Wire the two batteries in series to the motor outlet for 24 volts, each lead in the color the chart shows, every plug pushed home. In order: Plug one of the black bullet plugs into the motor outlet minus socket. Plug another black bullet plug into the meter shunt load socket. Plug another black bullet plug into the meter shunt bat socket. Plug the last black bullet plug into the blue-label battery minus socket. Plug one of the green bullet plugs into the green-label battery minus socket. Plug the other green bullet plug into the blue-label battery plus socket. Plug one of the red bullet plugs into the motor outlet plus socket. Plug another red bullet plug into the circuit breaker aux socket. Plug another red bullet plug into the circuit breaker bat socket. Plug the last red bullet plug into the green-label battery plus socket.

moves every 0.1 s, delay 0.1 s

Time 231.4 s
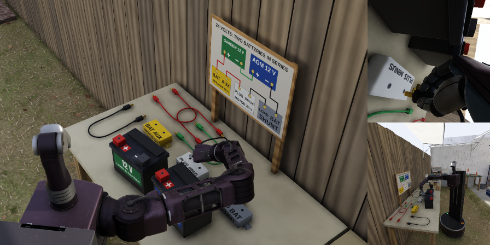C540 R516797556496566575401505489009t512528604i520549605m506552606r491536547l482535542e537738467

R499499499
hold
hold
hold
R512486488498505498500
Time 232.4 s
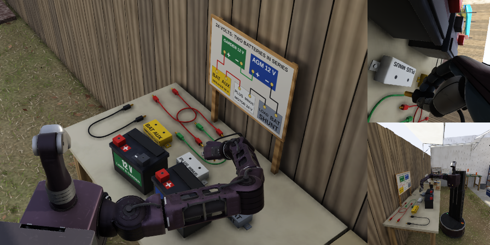C540 R529784545512571569401510506009t513528604i520549605m507552606r491536547l482535542e542731454

R534463475495512495500
R535462476496511495500
R535461477496510495500
R535460479497508495500
R536458483498505495500
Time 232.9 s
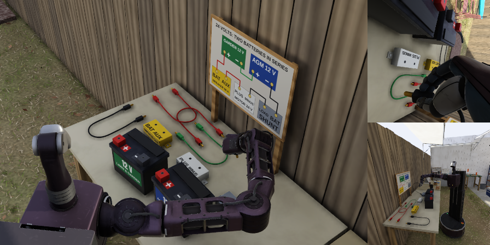C540 R545768534528574561404518521009t513528604i520549605m507551606r491536547l482535542e544730440

R535458489
R525464502502494499500
R512474516504487501500
R493494527505483503500
R477512532505484505500
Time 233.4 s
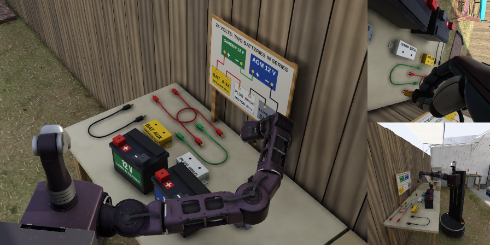C540 R559751531528572563404521519009t513528604i520549605m507551606r491536547l482535542e543726443

R467526529504487506500e496499524
R462533525503490506500e497503519
R461536521502493506500
R460538519501495506500
R460539516501497506500t502520492
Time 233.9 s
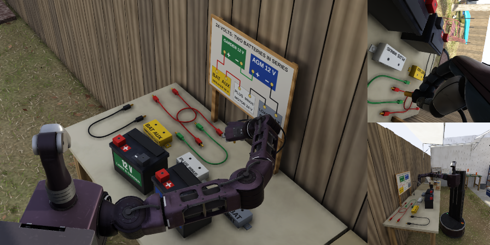C540 R542764546506570571400510499009t513528604i520549605m507551606r491536547l482535542e541725455

R460541515501497506500
R461542513501498506500
R463542512500499505500
R467541510500499505500
R471538508500499504500
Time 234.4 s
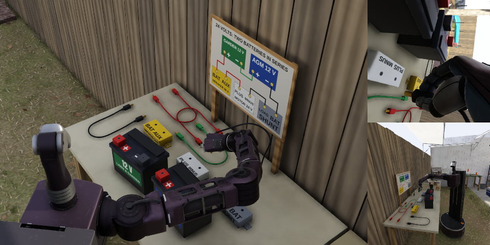C540 R524784553497570572400500495009t514528604i520549605m507551606r491536547l482535542e540732462

R479532506500500503500
R486525503500500502500
R493515501t499514496i499497499m498488494
hold
hold
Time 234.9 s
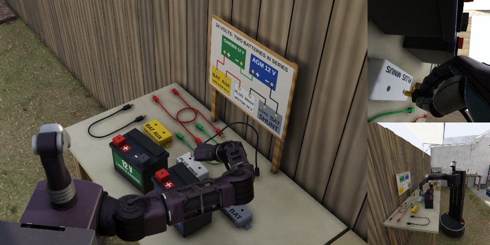C540 R517797556494570571400496495010t514528604i520549605m506551606r491536547l482535542e537738467

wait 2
R499499499
hold
R498506500
R497515501
R497519501
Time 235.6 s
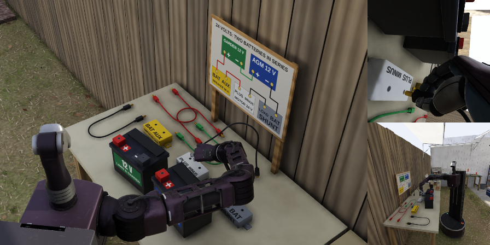C540 R517797556494570572400496495010t514528605i520549605m506551606r491536547l482535542e537739468

R498517501
R499512500
R499509499
R499507499
R499506499
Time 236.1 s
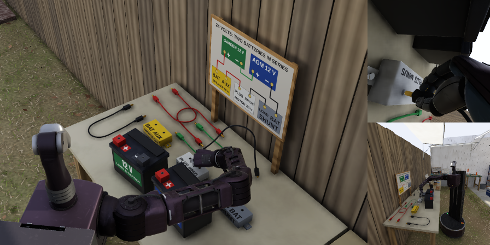C540 R516805556494570572400496495010t514528605i520549605m506551606r491536547l482535542e536743470

hold
R499501500
hold
Rt499515495i499498499
hold
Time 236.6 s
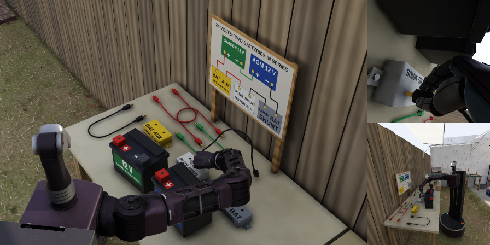C540 R516806556494570572400496495010t514528605i520549605m506551606r491536547l482535542e535744470

hold
hold
hold
hold
hold
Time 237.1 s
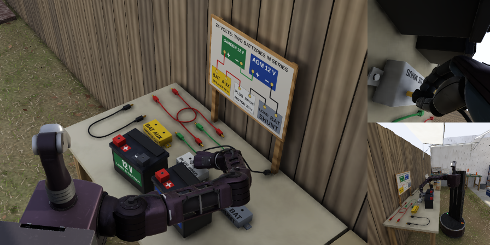C540 R516806556494570572400496495010t513528605i519549604m506551606r491536547l482535542e535744470

R499502500t499518494i500496499m499487494e499499503
R499505501t500524489i499493497m498484491
R499508501t501527488i499492497m498483491
R500510502t502530485i498490496m499481489
R500511502t505532484i498487495m503479488
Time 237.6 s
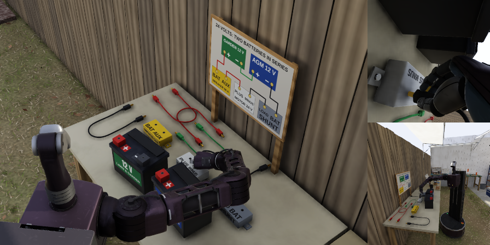C540 R516807556494569572400496495009t511529604i520549605m501551606r491536547l482535542e535744471

R500510502t505532483i497486494m502478487
R501511501i497485493m500477486
R501511502
R500510502
R499508501
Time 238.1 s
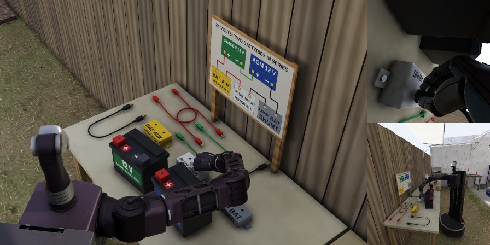C540 R516810556493569572400496495008t511530604i520550605m505552606r491536547l482535542e534746472

R499503500
R499500500
R499500500
hold
hold
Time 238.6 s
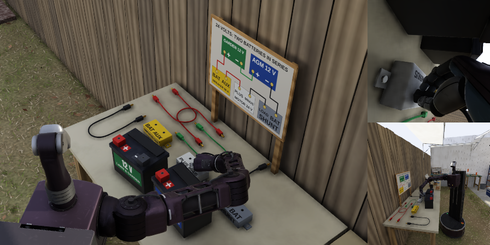C540 R516810556494569572400496495008t512530604i520550605m505552606r491536547l482535542e535746472

R499499499t502517493i498492497m499487494
R499498499t499500500i500501500m500499500
R499498499t500498500i500502500m500502500
Rt500496500i500505500m500504500
Rt500489500i500511501m500509499r500500501l500500501
R499495498t500484500i500512501m500513499r500498505l501498504
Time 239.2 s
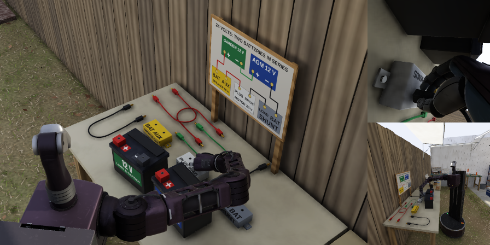C540 R516810556494570572400496495013t512527604i520551605m505555606r491536547l482535542e535745471

R497479490t500489500i500510500m500509499r500499504l500499503
R494461482i500505500m500504499r501498504l501499505
R490447482m500499500r500499504
R487442487m500499500r500499504l501499503
R485441493r500501503l500499502
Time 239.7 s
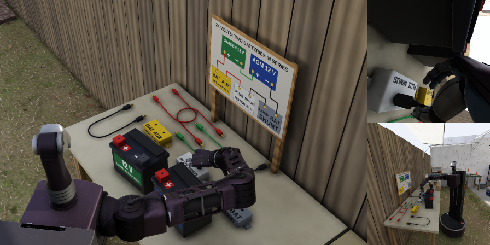C540 R514797551494569572400497495038t512514604i520564605m505565605r492534552l482533548e539738463

R485441495r500500502l500500501
R485441493r500500501l500500501
R487442490e503481483
R489447485e503485482
R492455481e503489480
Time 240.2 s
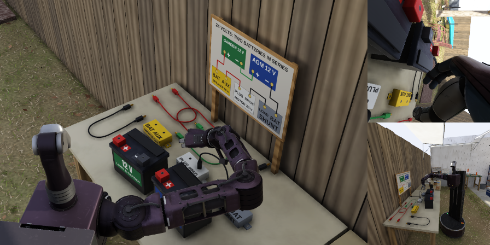C540 R508770548494569572400497495038t512514604i520564605m505565605r492534555l482533550e541727455

R496470477
R499482477
R500493484
R500498493
hold
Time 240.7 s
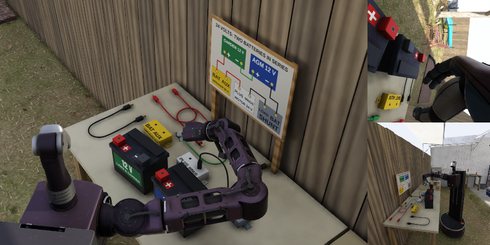C540 R507756538494569572400497495038t512514604i520564605m505565605r492534555l482533550e543726446

hold
hold
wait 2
R499500501
hold
hold
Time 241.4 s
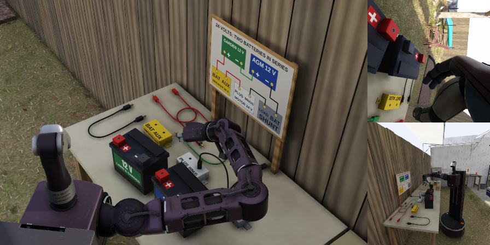C540 R507756538494570572400496495038t512514604i520564605m505565605r492534555l482533550e543726445

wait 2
R498504500e500505499
R498512500e500513499
R499521500e500523499
R499527500e500528499
R499530500e500529499
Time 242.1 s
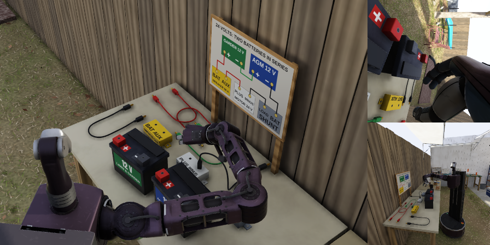C540 R507760539494570572400496495038t512514604i520564605m505565605r492534555l482533550e543730446

R499530500e500528499
R499525499e500526499
R499517499e500521499
hold
hold
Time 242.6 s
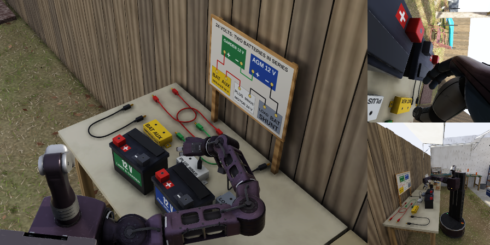C540 R507773538494570572400496495038t512514604i520564605m505565605r492534555l482533550e543743446

hold
R499501500
hold
hold
R499499501498505499500
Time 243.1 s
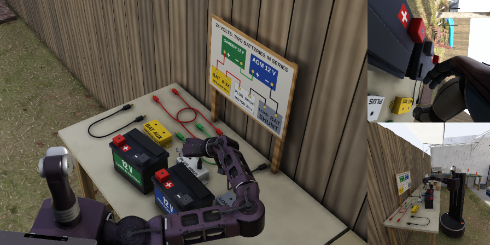C540 R507774538494570572400496495038t512514604i520564605m505565605r492534555l482533550e543743446

R500497501494511498500
R501495502491516497500
R501494502490518496500
R502494503490519496500
R503493503490519497500
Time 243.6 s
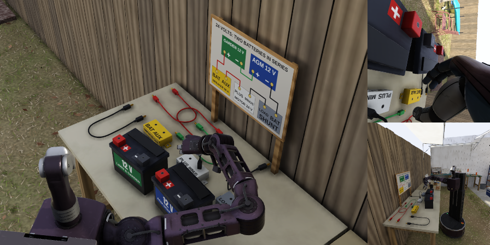C540 R508773539509576564401500513038t512514604i520564605m505565605r492534555l482533550e543741446

R506494503489519497500e497491510
R508495504489519497500e497491510
R510496505489520498500e496489511
R511495505490520498500e494485513
R513495506490520498500
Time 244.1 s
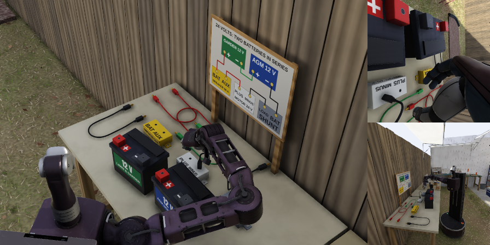C540 R512771540529585544410510542038t512514604i520564605m505565605r492534555l482533550e541736451

R516496506490519498500
R519498508490519499500
R521500508491519499500e494494516
R524502510491520499500
R528504511492520499500
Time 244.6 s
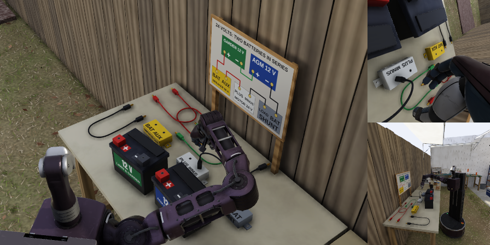C540 R521769543541590517428520566038t512514604i520564605m505565605r492534555l482533550e538730458

R535509514493520499500
R541515516496520500500
R546523518499518499500
R549529519502515499500
R548534519505510498500
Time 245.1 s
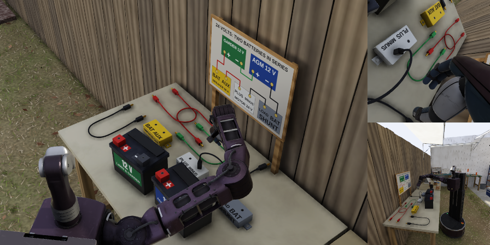C540 R539775549543590494453528584038t512514604i520564605m505565605r492534555l482533550e535730467

R546537519508506497500
R544540518511502495500
R542541518513500493500
R538541516515497492500
R532540514517495490500
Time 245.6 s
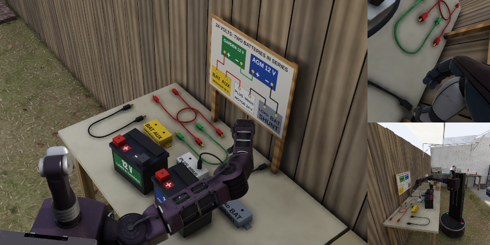C540 R561793558546589501463519591038t512514604i520564605m505565605r492534555l482533550e533741474

R523533509518493489500
R515524504517493488500
R507514501514494490500
R503508500510495492500
R500504500507496495500
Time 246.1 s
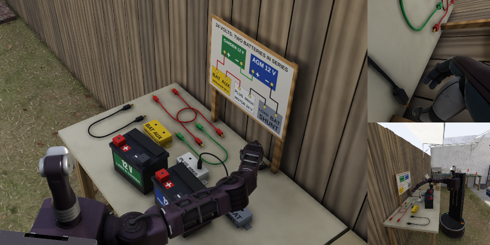C540 R573808563559577526456503590038t512514604i520564605m505565605r492534555l482533550e535752472

hold
hold
hold
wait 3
R498498498
hold
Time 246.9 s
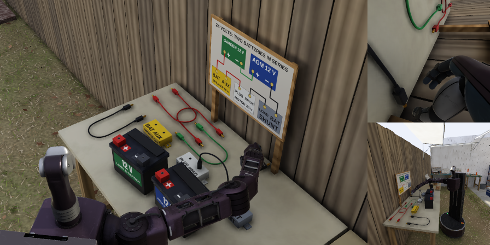C540 R573809564561572533453499588038t512514604i520564605m505565605r492534555l482533550e536754471

hold
hold
R500504500t500505500i500496500m500495500
R502510500499499500500t501509499i499495499m500495499r500500499
R503517501t500504500i500497500m500496500r500501500
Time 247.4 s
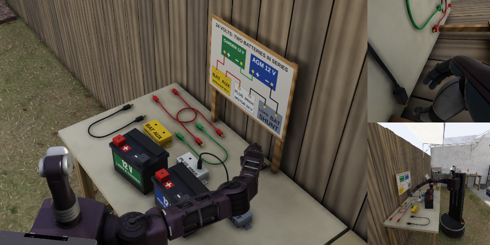C540 R573810563561572533453499588034t512516604i520562605m505563605r492534555l482533550e536754470

R504521501499498501500t501510498i499495499m500495498r500500499
R504520502t502521494i499489498m500489497r500500498l500500498
R504517501t500504500i500498500m500498500r500499500l501500500
R502512501t499492502i501504501m500504502r500500501l500500501
R501508500t499485503l500500501
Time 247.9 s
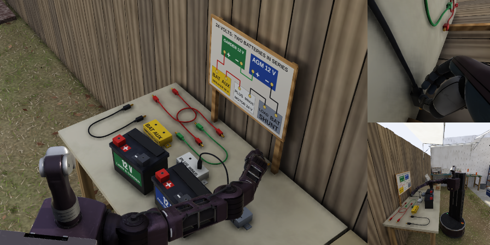C540 R576818565559573534451500587010t513532601i519555604m505554604r492533554l482533549e533763474

R501506500t501485503m500504501
Rt501493501
Rt500499501
Rt500502500
hold
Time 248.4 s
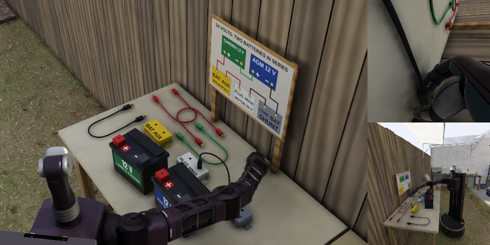C540 R576820565559573534451499587031t512516605i520560605m505560605r492534555l482533550e532766476

hold
hold
hold
Rt500504500i500497500m500496500
Rt500505500i500496500m500495500
R498499500t500505500m500495500
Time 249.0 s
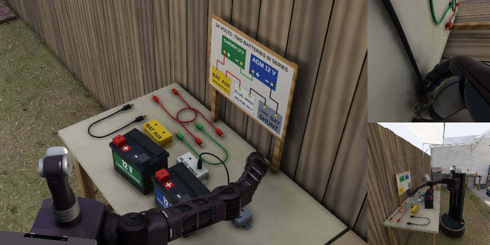C540 R576820565559573534451499587026t513520605i520559605m505558605r492534555l482533550e532766476

R499499499t500505500i500495500m500494500
Rt500504500i500495500m500494500
Rt500504500i500495500m500494500
Ri500495500m500499500
Rt500499500i500495500m500500499
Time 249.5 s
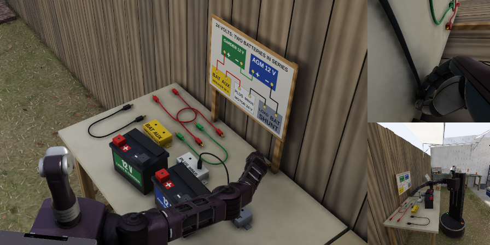C540 R576820565559573533451500587015t513525605i520553605m505552606r492534555l482533550e532766476

Rt500502500i500498500m500497499
R499497499t501510497i500496498m500493497r500500499
R498483498499500502500t502520493i499493497m499490496r500500497l501500498
R496467496499501505500t502522492i499492497m499490496
R492454490498503510500t501518493m499491496
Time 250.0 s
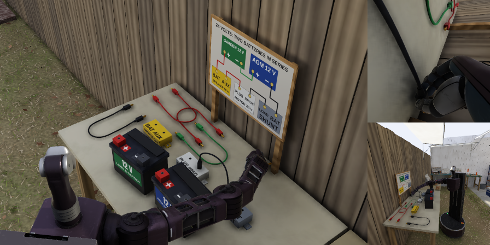C540 R576817565558574533451499587012t513526604i520551605m505551605r492534554l482533549e532764475

R488451484497505515500t501516495i499493498r500500498l501500498
R487455481496507519500t501517494i499492497r500500498
R487462481496507520500t501519493i499491496m500489495r500500498l500500498
R488468481496507521500t502521492i498490496r500500498l500500498
R488471481496507521500t502522491i498490496m499488494r500500498
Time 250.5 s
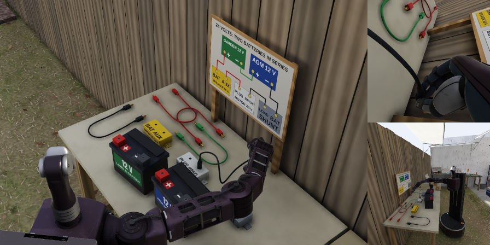C540 R571797557539589524461492592012t513526604i520551605m505551605r492533551l483533546e538751466

R488474481496507521500i498490497r500500498l500500498
R488476482496507521500r500501498l500501498
R490477483496506521500
R492479484496507521500
R494482485496507520500t501519493m501489495r500501499l500501499
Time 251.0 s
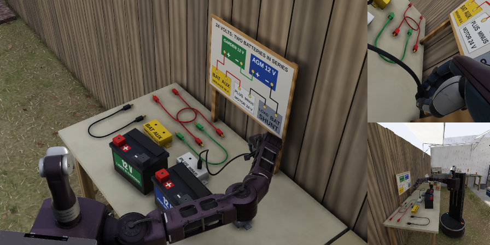C540 R565786548509598516475487596011t513527604i519552605m504550605r492534548l482534544e540746460

R495486486496508520500t501517494i499491497m501490496
R494494485496508520500t500515495i499492497m500491496
R493501484496507521500r499501499l500501500
R490506481496507521500
R488508480496507520500i499493498
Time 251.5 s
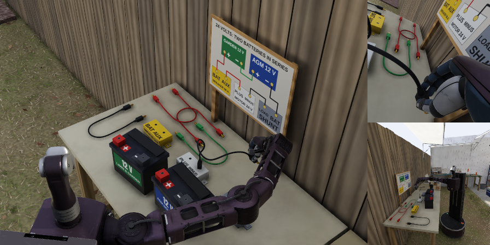C540 R561783541477597511492487599012t513526604i519551605m505550605r492535547l482535543e541746458

R486509479496507520500
R485510478496506520500
R485511478496506521500
R485513478496506520500t501517494i499492497r500501500
R486515479497506519500
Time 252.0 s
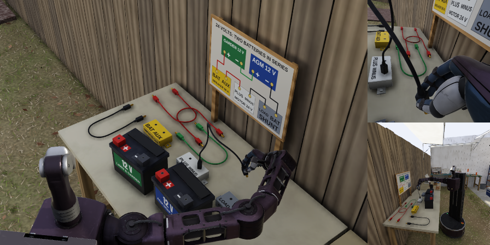C540 R554787531447584509506494600012t512526604i519551605m505550605r491536547l482535543e543750448

R487517481497506517500
R489520485497505514500t501516495i499493498
R492520490498503510500
R495514495
R498506498
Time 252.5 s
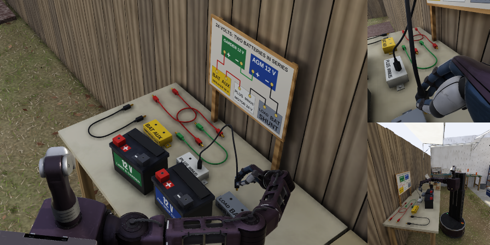C540 R549796524429570510515500599012t512526604i519551605m505550605r491536547l482535543e544753441

hold
hold
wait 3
R499499501
hold
hold
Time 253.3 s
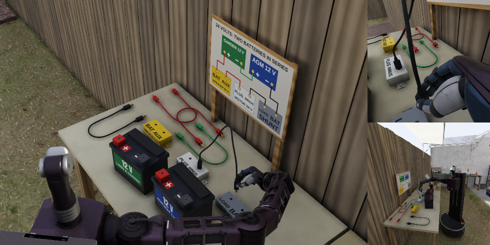C540 R549796524429570510515500599012t512526604i519551605m505550605r491536547l482535543e544753441

R499500500
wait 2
R493505494502500502500
R488510488504500504500
R488513487504500504500
R491513492504500503500
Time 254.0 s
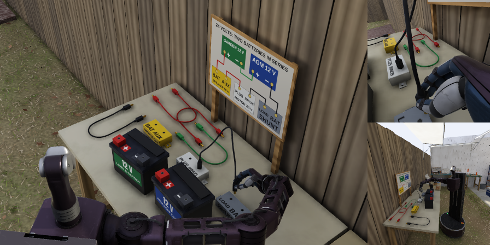C540 R547798522428568512515498599012t512526604i519551605m505550605r491536547l482535543e544753438

R495511497
R497509499
R499506500
R499506500
hold
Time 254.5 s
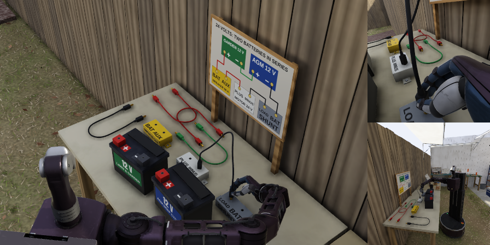C540 R545803520426566514515495599012t512526604i519551605m505550605r491536547l482535543e544754437

hold
Rt500518494i499491497m500490496
Rt501520492i499490496m500489495
Rt501522492i499489496m500488495
R499502499t503531485i498485493m499484491
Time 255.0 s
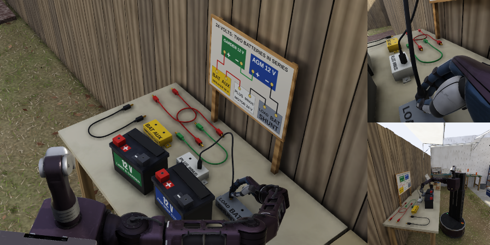C540 R545804520426565514515495599012t513526604i519551605m505550605r491536547l482535543e544755437

R498505499t504535482i497483492m499482490
R498507498t504536481i497482492m499481490
R497510498
R498510498m500481490
R498511498
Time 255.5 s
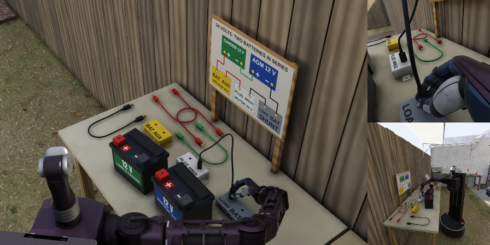C540 R544806520426565515515495599011t512527604i520550605m504550605r491536547l482535543e544755438

R497512498499500500500
R497513499t504536480
R497513499
R498512500
R498507500
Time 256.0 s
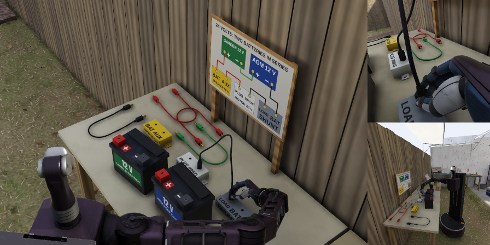C540 R545808520426565516516494599010t515528604i522551605m506550605r491536547l482535543e544755439

R498503500
R499502500
R498502500
R498502500
hold
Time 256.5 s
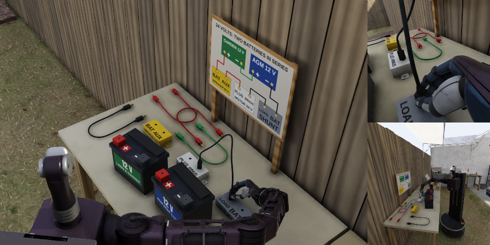C540 R545808520426565515515495599010t515527604i522551605m506550605r491536547l482535543e544755439

hold
R498500500t501520493i497491497m499490496
R499498500500500500500t501500500i500499500m500499500
Rt500498500i500502500m500502500
Rt500496500i501504500m500504500
Rt500491499i501510499m500510499r500500501l500500501
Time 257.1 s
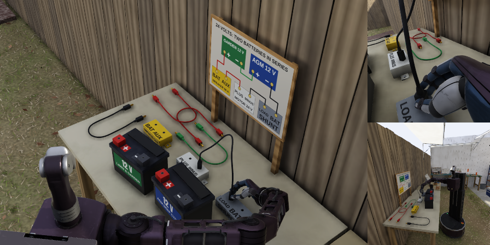C540 R545807520426565515515495599015t514524605i522553605m506552606r491536547l482535543e544755439

R500498499t499487499i499514499m500514499r500498505l500498504
R509493497t499491500i498509500m500510500r500499503l500499503
R519487495500500499500r500498505l501498504
R523482494502497493500r500499504l500500502
R521478493503494487500t499501500
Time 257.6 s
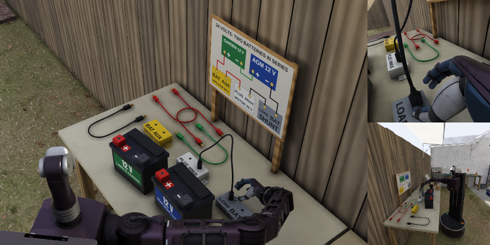C540 R548805519426565515515495599039t514513604i520565605m506565605r491535551l482534546e544755439

R514474492504492482500l500500501
R507470490504492481500r500500502l500500501
R498464487504492481500r500500501
R491458484504492481500l501500501
R485454482504493483500
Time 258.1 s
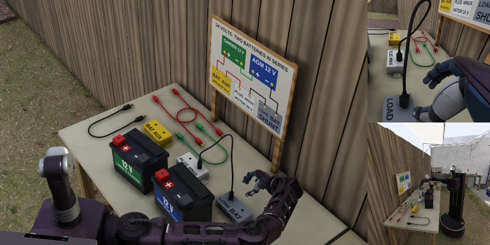C540 R555791514446584511500486599038t513514604i520564605m506565605r491534555l481534549e544752433

R482456482503494486500
R484464483502495490500
R489473485501496493500l500499501
R494484491501498496500
hold
